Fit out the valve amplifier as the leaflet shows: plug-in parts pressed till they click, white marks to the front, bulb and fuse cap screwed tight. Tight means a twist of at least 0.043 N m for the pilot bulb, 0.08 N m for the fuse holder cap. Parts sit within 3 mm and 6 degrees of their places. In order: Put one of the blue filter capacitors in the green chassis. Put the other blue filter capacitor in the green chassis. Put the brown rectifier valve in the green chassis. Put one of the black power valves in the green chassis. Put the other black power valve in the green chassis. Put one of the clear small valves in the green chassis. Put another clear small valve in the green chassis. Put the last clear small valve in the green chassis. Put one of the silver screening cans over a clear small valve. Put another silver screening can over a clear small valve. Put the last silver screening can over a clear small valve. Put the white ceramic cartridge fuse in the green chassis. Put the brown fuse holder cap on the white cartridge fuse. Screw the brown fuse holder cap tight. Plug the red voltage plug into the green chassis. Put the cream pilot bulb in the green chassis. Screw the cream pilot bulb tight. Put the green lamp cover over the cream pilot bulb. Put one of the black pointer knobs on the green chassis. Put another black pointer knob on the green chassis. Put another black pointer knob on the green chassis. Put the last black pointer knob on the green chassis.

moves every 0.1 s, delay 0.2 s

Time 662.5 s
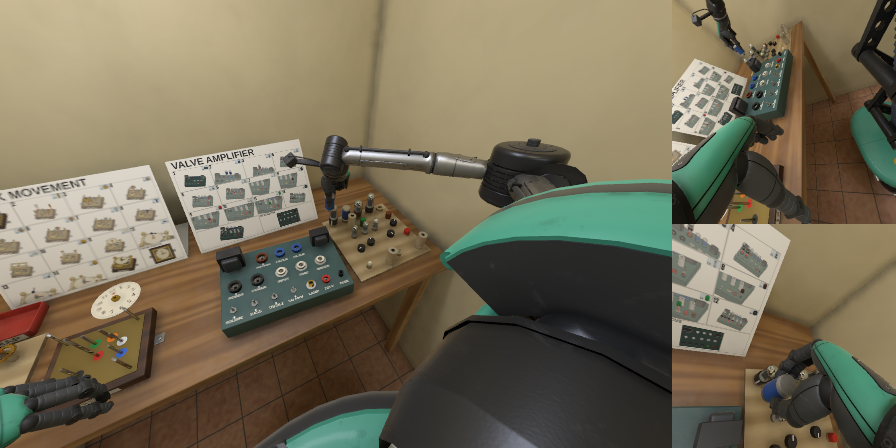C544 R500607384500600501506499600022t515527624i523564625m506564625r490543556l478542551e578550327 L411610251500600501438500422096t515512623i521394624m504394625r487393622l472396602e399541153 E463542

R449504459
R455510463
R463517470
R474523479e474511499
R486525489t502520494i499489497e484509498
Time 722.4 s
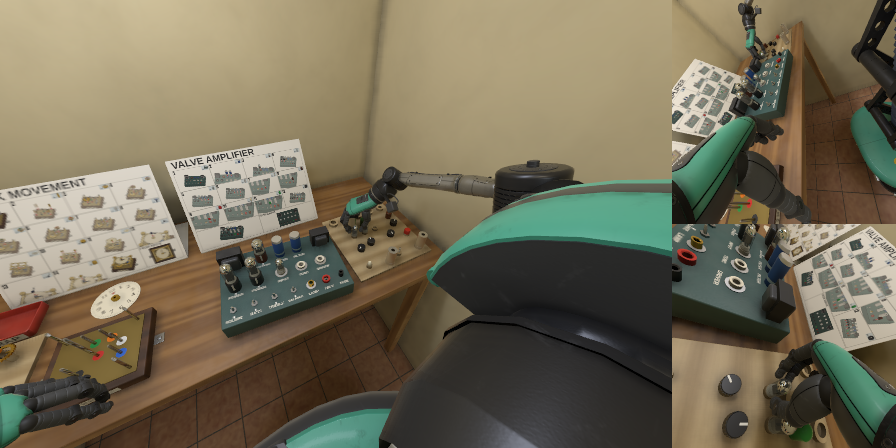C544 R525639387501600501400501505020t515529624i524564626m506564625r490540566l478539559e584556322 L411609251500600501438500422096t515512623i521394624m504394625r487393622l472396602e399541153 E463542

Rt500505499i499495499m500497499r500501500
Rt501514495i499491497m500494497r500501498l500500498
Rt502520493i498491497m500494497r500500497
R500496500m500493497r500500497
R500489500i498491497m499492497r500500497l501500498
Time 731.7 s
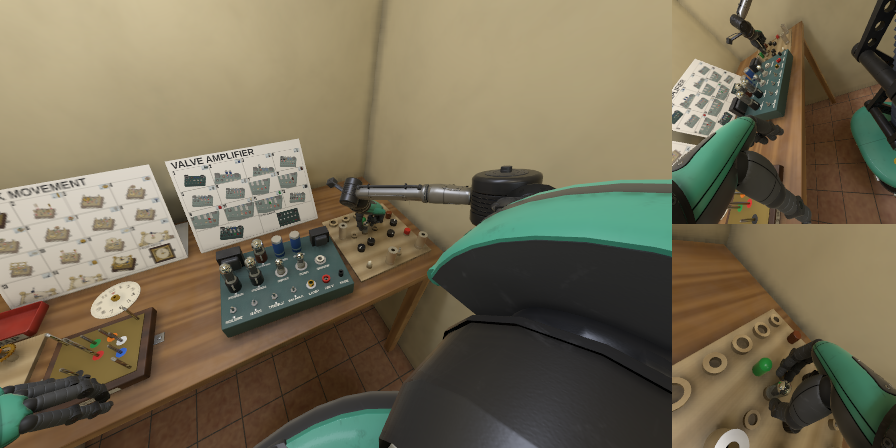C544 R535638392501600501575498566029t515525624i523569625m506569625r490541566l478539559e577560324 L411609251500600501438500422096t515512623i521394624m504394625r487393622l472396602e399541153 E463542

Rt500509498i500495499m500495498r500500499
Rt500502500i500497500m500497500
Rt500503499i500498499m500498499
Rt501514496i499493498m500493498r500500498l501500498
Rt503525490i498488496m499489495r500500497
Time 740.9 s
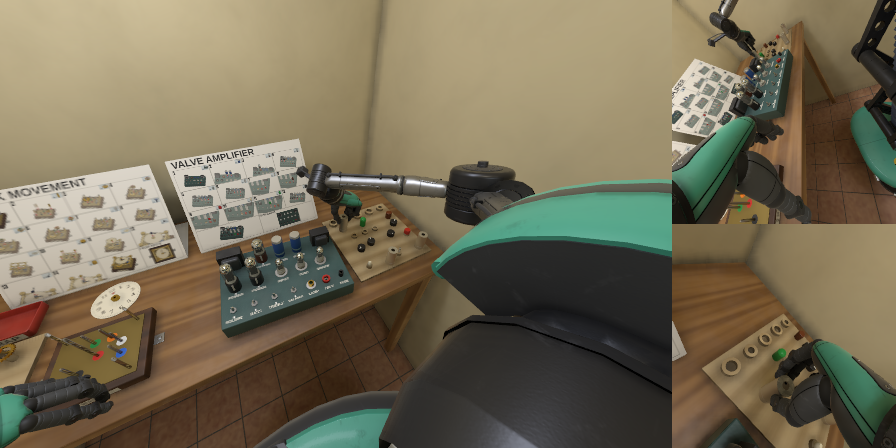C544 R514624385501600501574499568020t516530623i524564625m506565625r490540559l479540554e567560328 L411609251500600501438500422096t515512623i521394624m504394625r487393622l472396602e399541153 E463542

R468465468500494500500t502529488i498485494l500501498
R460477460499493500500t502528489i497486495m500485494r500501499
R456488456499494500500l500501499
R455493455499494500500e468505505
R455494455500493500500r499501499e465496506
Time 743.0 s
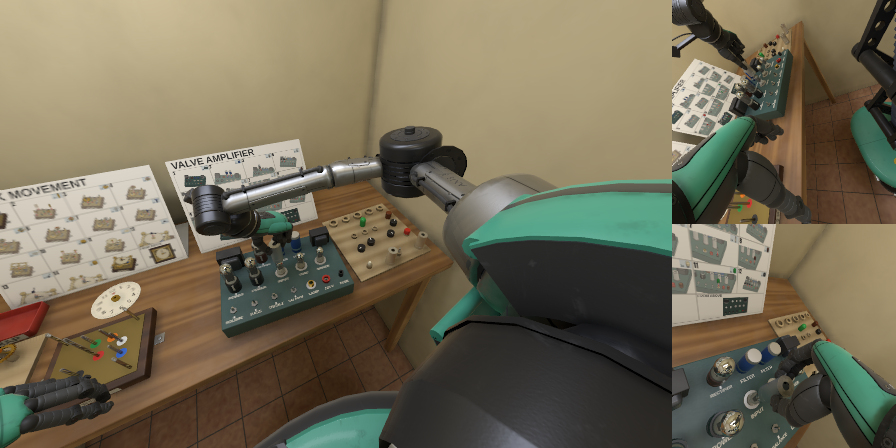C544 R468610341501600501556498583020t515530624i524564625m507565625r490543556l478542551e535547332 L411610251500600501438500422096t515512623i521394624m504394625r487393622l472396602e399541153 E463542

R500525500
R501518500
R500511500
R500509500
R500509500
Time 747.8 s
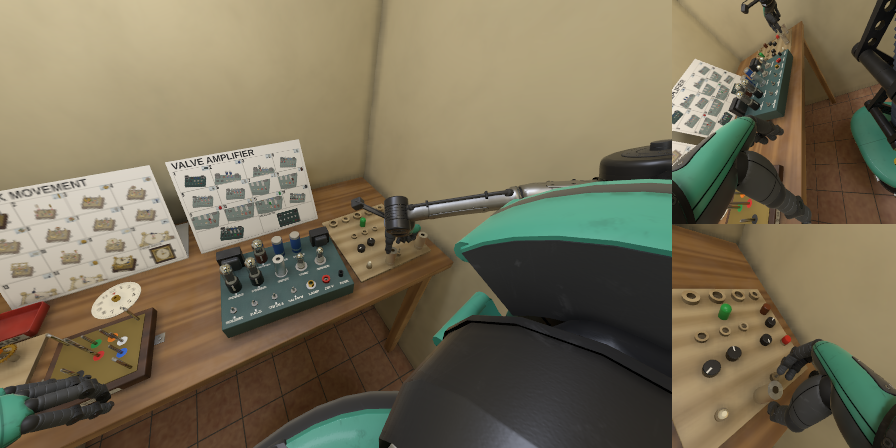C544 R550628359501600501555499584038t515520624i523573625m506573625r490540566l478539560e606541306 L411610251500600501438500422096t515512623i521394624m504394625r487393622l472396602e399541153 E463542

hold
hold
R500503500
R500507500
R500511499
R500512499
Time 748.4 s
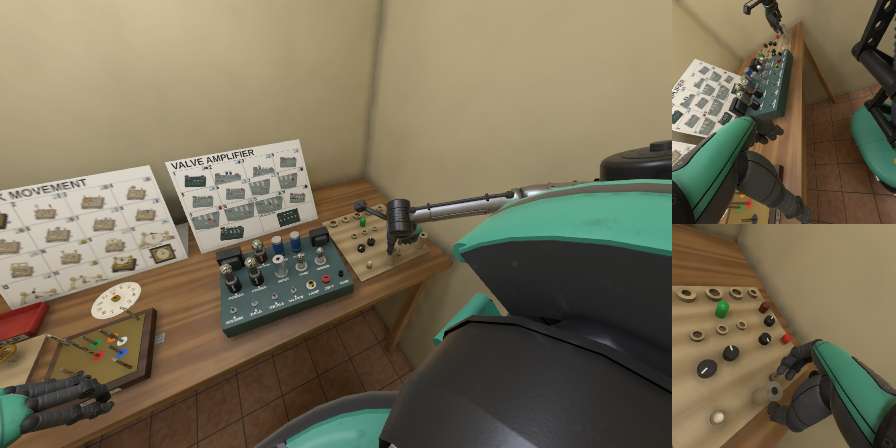C544 R551629359501600501555499583038t515520624i523573625m506573625r490540566l478539560e606542306 L411610251500600501438500422096t515512623i521394624m504394625r487393622l472396602e399541153 E463542

R501513500
R500512500
R499507500
hold
R501500500
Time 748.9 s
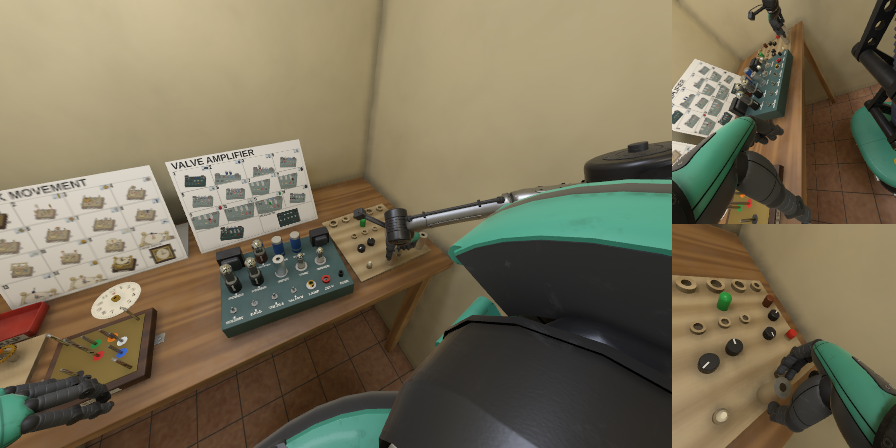C544 R551635359501600501555499584038t515520624i523573625m506573625r490540566l478539560e604543308 L411610251500600501438500422096t515512623i521394624m504394625r487393622l472396602e399541153 E463542

hold
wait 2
Rt500505500i500496500m500495500
Rt500510500i500490500m500489500
Rt500510500i500490500m500490500
Rt500503500i500499500m500498499l501500499
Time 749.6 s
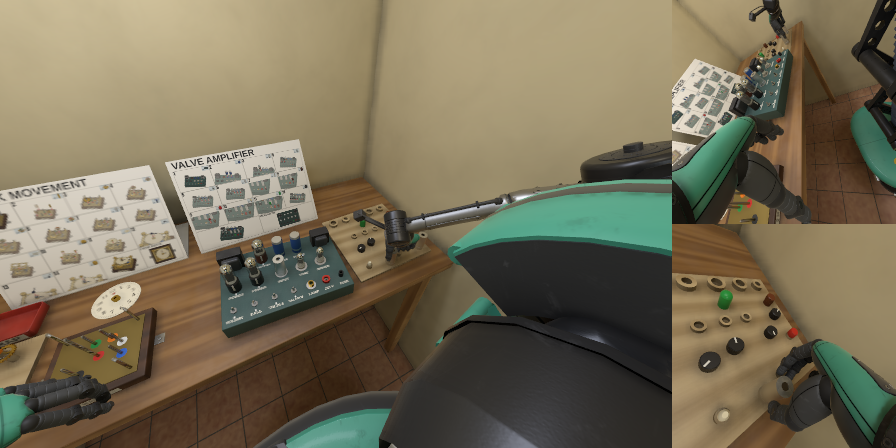C544 R551636359501600501555499584032t515523624i524570625m506570625r490540566l478539560e603543309 L411610251500600501438500422096t515512623i521394624m504394625r487393622l472396602e399541153 E463542

Rt501517495i499495498m500494497r500501498l501501498
Rt503531488i498488496m500488494r500500497l501500497
Rt504534484i498483494m499484492r500500497l501500497
Rt504532486r500500497
R499496500t504533485i497480493m499481492r500500497l501500498
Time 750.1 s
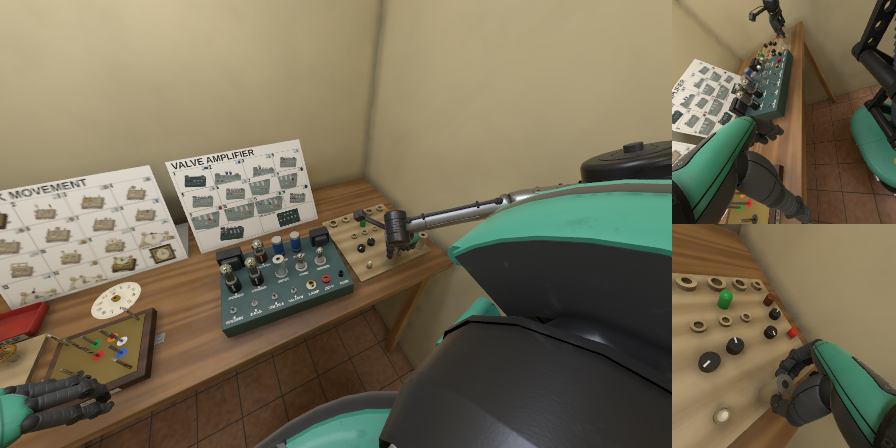C544 R551636359501600501555499584020t516530623i524566625m506565625r490540563l479539557e603543309 L411610251500600501438500422096t515512623i521394624m504394625r487393622l472396602e399541153 E463542

R497489500r500500497l500500498
R491482498l500500498
R483478496t503533485m501483492r500501497l500500498
R473477495
R464476494t502531486i497482494m501484493r500501498l500501498
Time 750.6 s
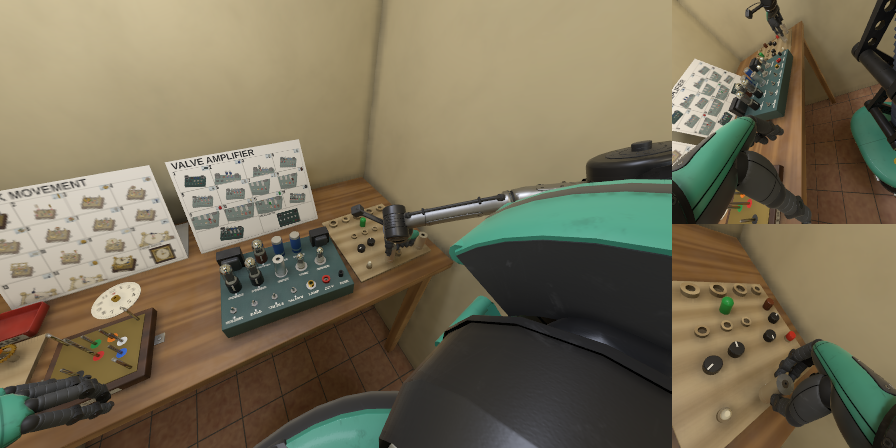C544 R549631358501600501555499583019t516531623i524566625m504564625r490540559l479539554e604542308 L411610251500600501438500422096t515512623i521394624m504394625r487393622l472396602e399541153 E463542

R456476492
R449474491t502530487m500485493r500501499l500501499e469499529
R445474490t502529488i498483494l500501499e459497532
R444473490r499501499e457496530
R444474489r499501499l500501499e453496527
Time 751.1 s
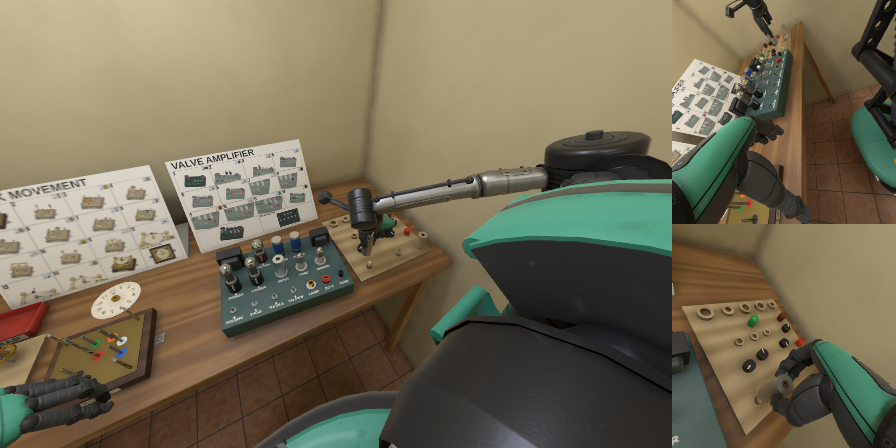C544 R527618354500600501555499583020t516530623i523566625m506564625r490541557l478540552e594543317 L411610251500600501438500422096t515512623i521394624m504394625r487393622l472396602e399541153 E463542

R444474489e449494524
R445475490t502528489m500486494r500501500e449493520
R448478490
R453486491
R459497492
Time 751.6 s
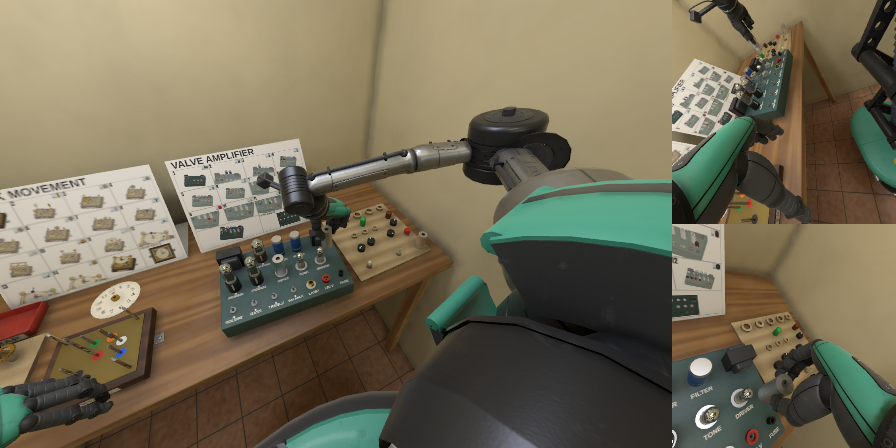C544 R498604349501600501555499583020t516530624i524566625m506564625r490543556l478542551e569540331 L411609251500600501438500422096t515512623i521394624m504394625r487393622l472396602e399541153 E463542

R470509494
R484517497
R494516499
hold
hold
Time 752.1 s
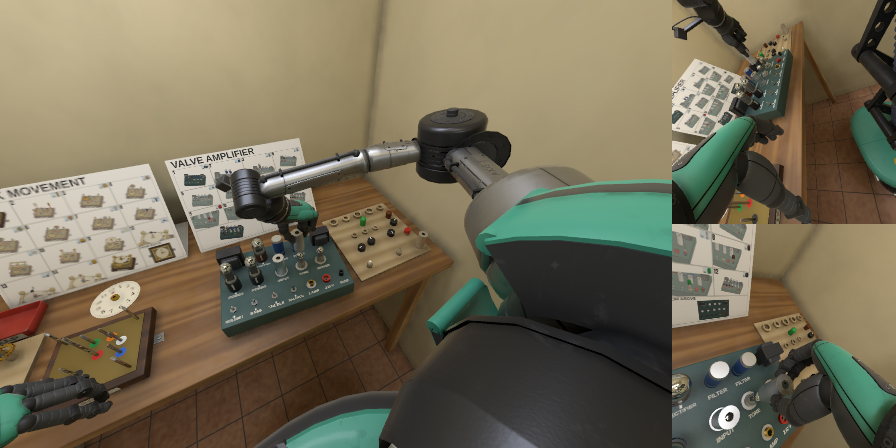C544 R482607346501600501555499583020t515530624i524565625m506564625r490543556l478542551e551541334 L411609251500600501438500422096t515512623i521394624m504394625r487393622l472396602e400541153 E463542

hold
R500500500
R500502500501500501500
R501506498503500501500
R502512497503500500500
R501520498502500500500e495506499
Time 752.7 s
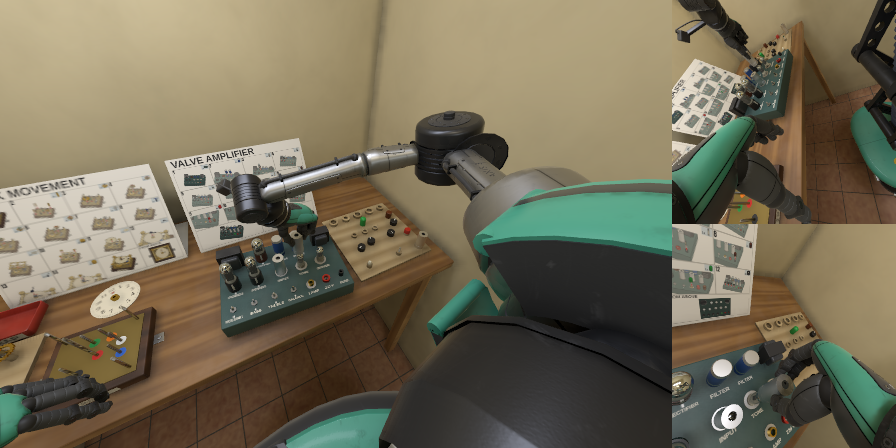C544 R482608346500600502555499583020t515530624i524565625m506564625r490543556l478542551e550542334 L411609251500600501438500422096t515512623i521394624m504394625r487393622l472396602e399541153 E463542

R500525500e495507499
R500526500
R500523500
R500514500
R500509500
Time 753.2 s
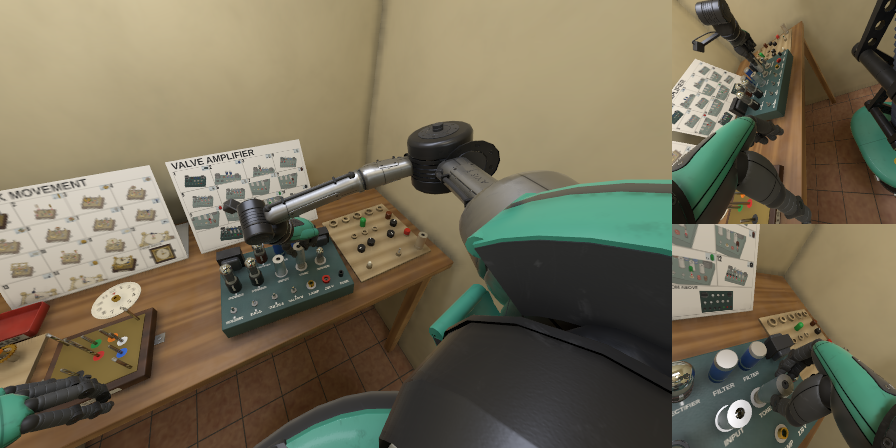C544 R482619346500600505555496583020t515530624i524565625m506564625r490543556l478542551e548547333 L411610251500600501438500422096t515512623i521394624m504394625r487393622l472396602e399541153 E463542

R500509499
R500510500
R500510500
R500512500
Rt502530487i497483494m500485494
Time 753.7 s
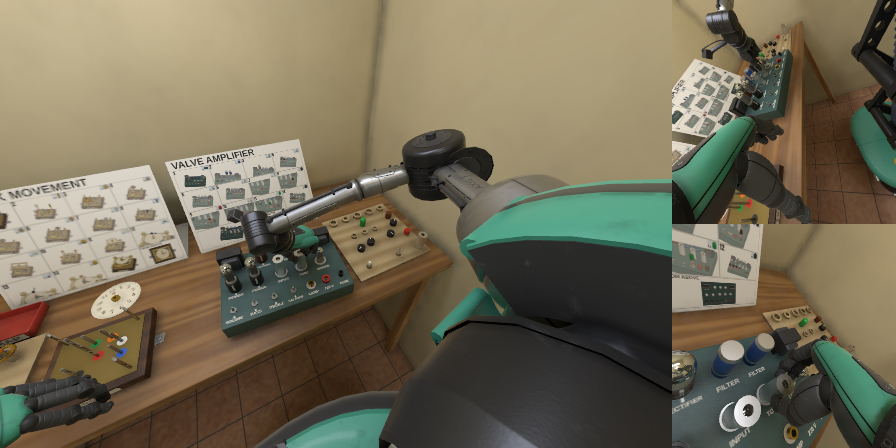C543 R482624346500600505555496583020t515530624i524565625m506564625r490543556l478542551e547549333 L411610251500600501438500422096t515512623i521394624m504394625r487393622l472396602e399541153 E463542

Rt504532486i497485495
hold
Rt505533485i497484495m500484493
R501505500
R501500500
R500498500
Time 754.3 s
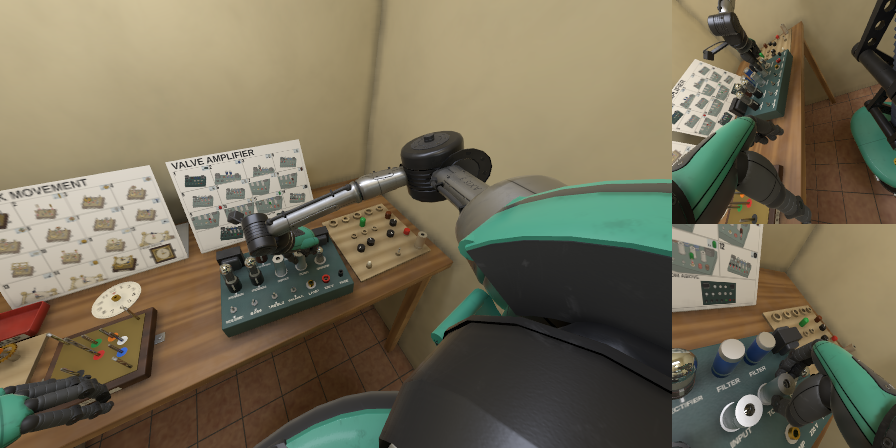C543 R482625346500600506555495583020t514530623i524565625m506564624r490543556l478542551e547550334 L410610251500600501438500422096t515512623i521394624m504394625r487393622l472396602e399541154 E463542

hold
Rt504532486
R500499500
Rt504530487i498484495m499485493
Rt502516495i499492498m500492497
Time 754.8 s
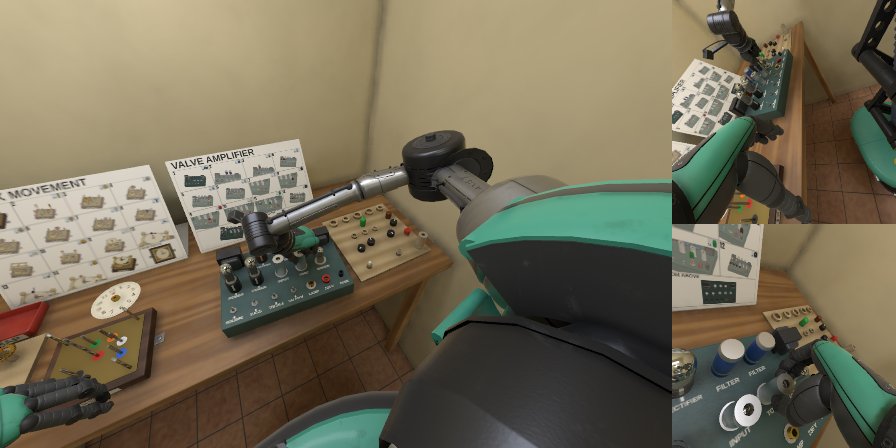C544 R482625345500600505555496583020t515530623i524566625m506565625r490543556l478542551e547550333 L411610251500600501438500422096t515512623i521394624m504394625r487393622l472396602e399541153 E463542

R500500500t500501500i499500500m501500500
Rt500499500i499501500m501501500
Rt500499500i500502500m500502500
Rt500499500i500502500m500502500
Rt500498500i500502500m500502500
Rt500494500i500505500m500505500r500498503l500499503
Ri500503500r500497504
R500500500i500501500r500498506l501498506
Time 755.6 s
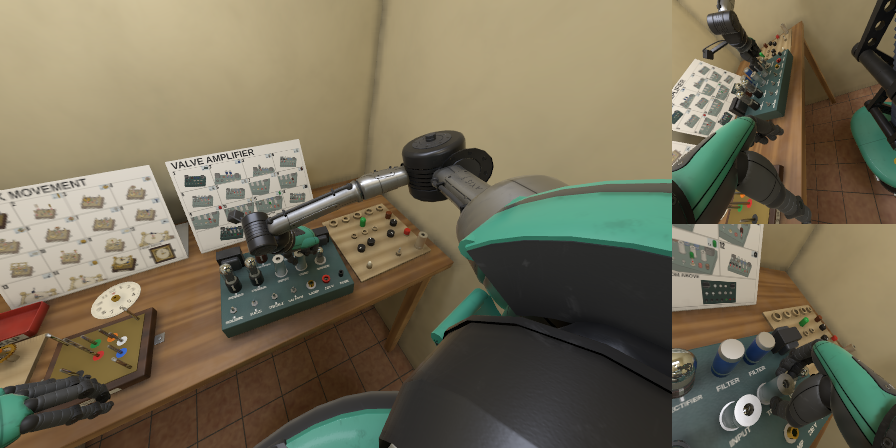C544 R482625346500600505555496583027t515527624i524569625m506568625r490543556l478542551e547550333 L411610251500600501438500422096t515512623i521394624m504394625r487393622l472396602e399541153 E463542

R501494500t500497500i500501500m500502500l501499503
R502484501
R508473503r500500502l500500502e512484502
R517468505r500500502
R530471509r500500502
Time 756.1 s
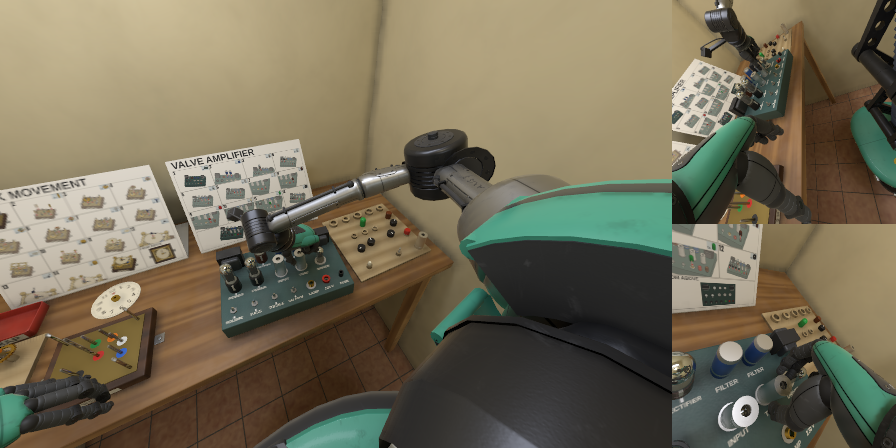C544 R482622346499600505555496583037t514521624i524573625m506573625r490540563l478539556e548549333 L411610251500600501438500422096t515512623i521394624m504394625r487393622l472396602e399541153 E463542

R546482514499500499500r500500502l501500502
R557494518
R562504520499500500500
R563509520499500500500
R564510520
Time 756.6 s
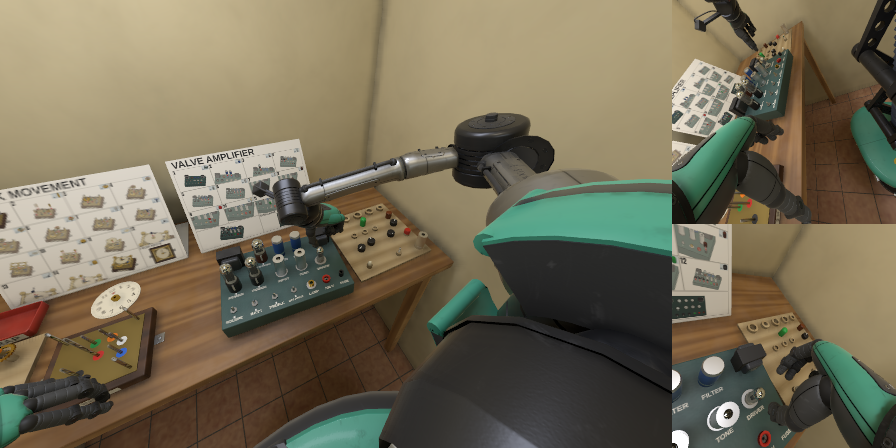C544 R501610351500600504555497583038t514520624i524573625m506573625r490540566l479539559e569542331 L411610251500600501438500422096t515512623i521394624m504394625r487393622l472396602e399541153 E463542

R563510520
R563510520499500500500
R563510520
R564510520
R563510520
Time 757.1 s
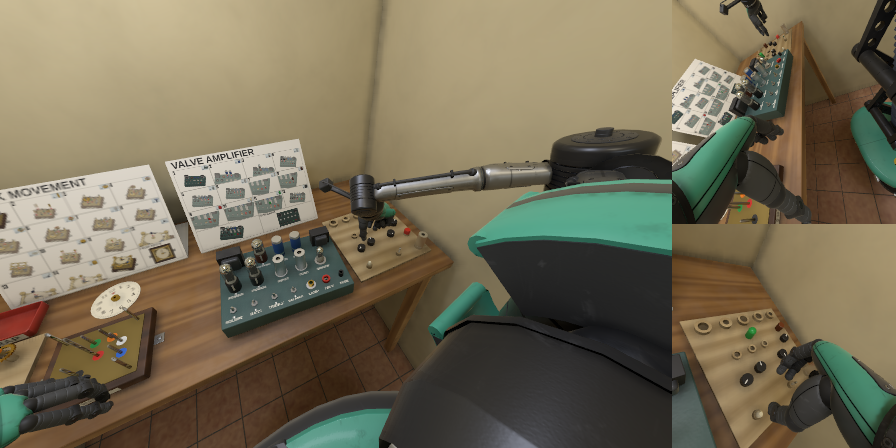C544 R534616362500600502555498584038t514520624i524573625m506573625r490540566l479539559e597542315 L411609251500600501438500422096t515512623i521394624m504394625r487393622l472396602e399541153 E463542

R562510520500501499500e523500468 Le500499500
R556510518
R549512516499500500500
R540516512
R528518508
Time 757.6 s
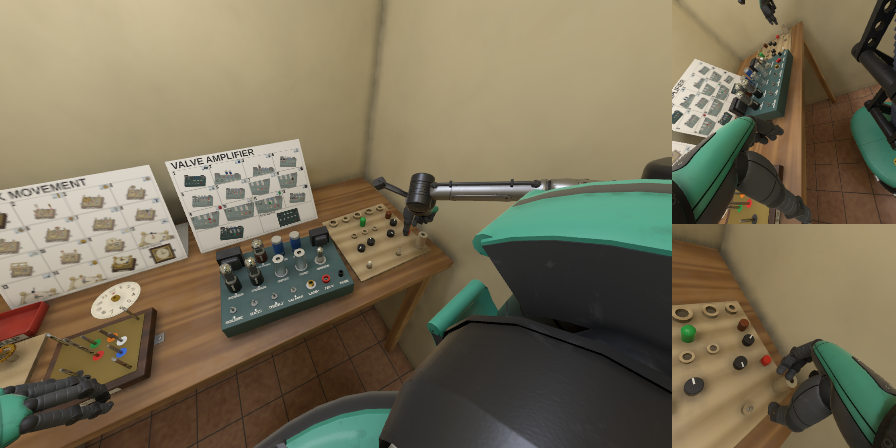C544 R566621372501600501555499583038t514520624i524573625m506573625r490540566l479539559e611541298 L411610251500600501438500422096t515512623i521394624m504394625r487393622l472396602e399541153 E463542

R516515505
R506508502
hold
hold
hold
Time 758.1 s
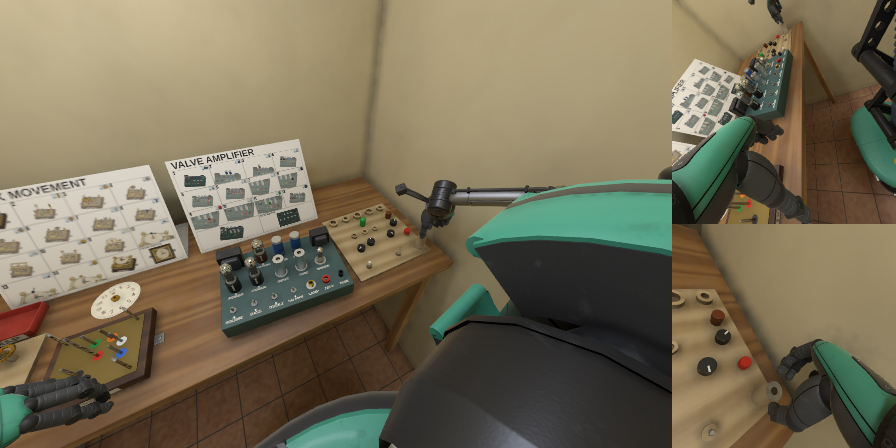C544 R579629375501600500555500584038t514520624i524573625m506573625r490540566l479539559e613541295 L411610251500600501438500422096t515512623i521394624m504394625r487393622l472396602e399541153 E463542

R500503500
R500507500501500500500
R500510500
R500512500
R500513500
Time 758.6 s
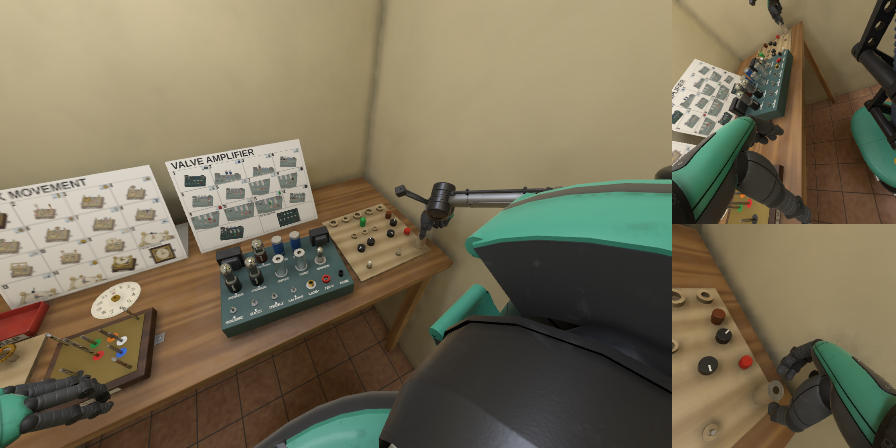C544 R579630375501600501555499584038t514520624i524573625m506573625r490540566l479539559e612541296 L411610251500600501438500422096t515512623i521394624m504394625r487393622l472396602e399541153 E463542

R500512500
R500507500
hold
hold
hold
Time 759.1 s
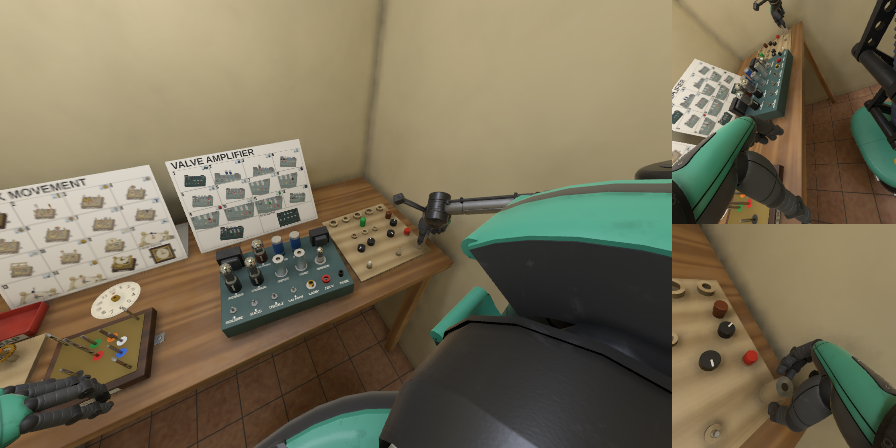C544 R579636375501600501555499584038t514520624i524573625m506573625r490540566l479539559e611541299 L411610251500600501438500422096t515512623i521394624m504394625r487393622l472396602e399541153 E463542

Rt501505500i500495500m500495500
Rt501510500i500489500m500489500
Rt500511500i500489500m500490500
Rt500508499i499496499m500497499r500500499l500500499
Rt502521493i498492497m499492496r500500497l500500498
Rt504534485i497485494m499485492l500500497
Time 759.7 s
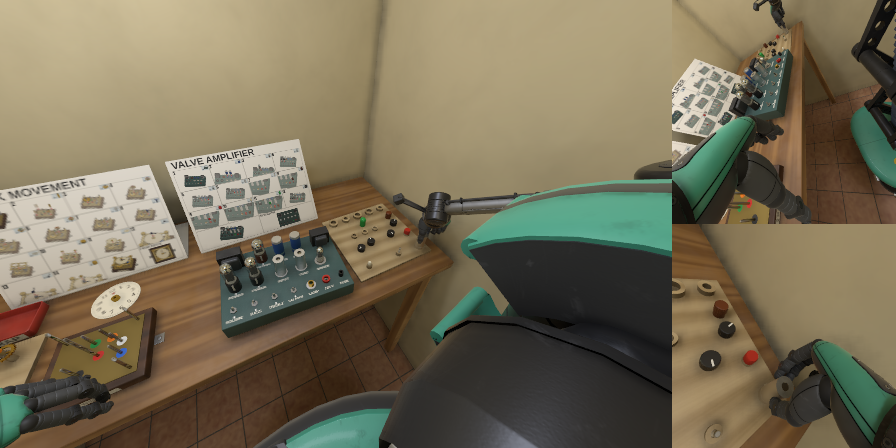C544 R579636375501600501555499584023t515527625i524564626m506565626r490540566l479539559e611541299 L411610251500600501438500422096t515512623i521394624m504394625r487393622l472396602e399541153 E463542

R499496500t504534484i498483493m499483492r500500497
R496488499t504534485i498480493m499481492r500500497l501501498
R488482496r500500497l501501498
R478479493t503533485r500500497l501501498
R466478490t503533485i496482493m501484493r500501497l500500498
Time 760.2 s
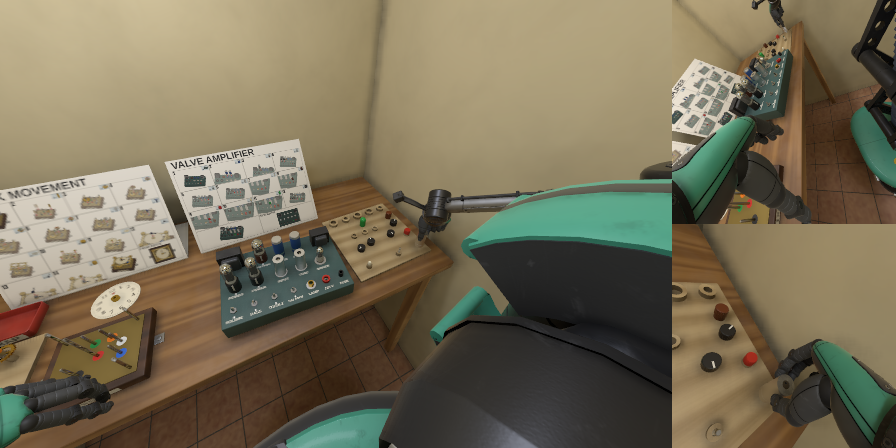C544 R578633375501600501555499584019t516530623i525565625m504564624r490540561l479540556e611541298 L411610251500600501438500422096t515512623i521394624m504394625r487393622l472396602e399541153 E463542

R455479487t503531487i496483494m502485494l500500498
R446480485t502529488m501486494r500501498l500500498
R441481483t502528489i497484495m500486494r500501498l500501498
R438481482t502526490i497485495m500487494
R437480482t502525490r500501499
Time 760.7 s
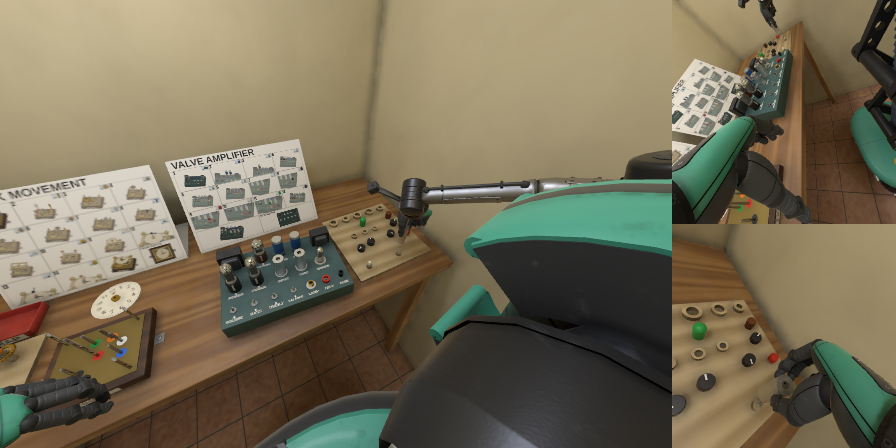C544 R556622369501600502555498583020t515530624i524565625m505564625r490541558l479541552e609541302 L411610251500600501438500422096t515512623i521394624m504394625r487393622l472396602e399541153 E463542

R437480482t502524491i497486495m501488495
R437480481r499501499e459497536
R438480481e454495534
R440480483t502526490e449493531
R445485484e450495525
